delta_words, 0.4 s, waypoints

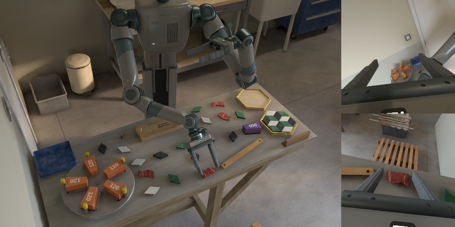R 210 1349 1053, 37 70 -61, -86 0 -52, 90. L 124 837 1304, -91 13 -40, -34 30 89, 128. Base. Camera 2235, 1 68 74, 100 -1 0

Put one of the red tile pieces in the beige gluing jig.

R right 1 down 14 tipaway 0 L right 0 tipaway 0 B500500500
